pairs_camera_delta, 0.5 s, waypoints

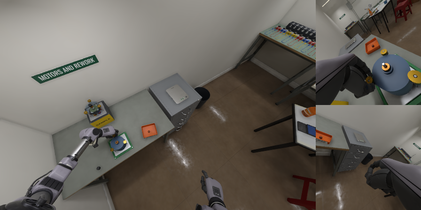R 261 452 632, 0 50 86, 31 -82 48, 0, tips 32 78 94, 26 110 121, 5 41 64, -11 37 59, -27 36 54. L -360 252 911, -2 49 87, -87 42 -25, 16, tips 16 -31 124, 22 -62 125, 5 -63 125, -12 -42 56, -28 -40 52. Base. Camera 1019, 0 -50 -87

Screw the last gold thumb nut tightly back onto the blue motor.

R: position x=+0 y=+0 z=+0 rotation rx=+0.6 ry=-0.1 rz=-0.4 index index_x=+0 index_y=+0 index_z=+0 middle middle_x=+0 middle_y=+0 middle_z=+0 ring ring_x=+0 ring_y=+0 ring_z=+0 little little_x=+0 little_y=+0 little_z=+0 | L: position x=-2 y=-2 z=+0 rotation rx=-1.0 ry=+31.4 rz=+53.9 grip=-15 thumb thumb_x=-1 thumb_y=-15 thumb_z=-5 index index_x=-1 index_y=+7 index_z=-2 middle middle_x=+0 middle_y=+8 middle_z=-3 ring ring_x=+0 ring_y=+0 ring_z=+0 little little_x=+0 little_y=-1 little_z=-1 | base forward=+0 left=+0 turn_left=+0.0
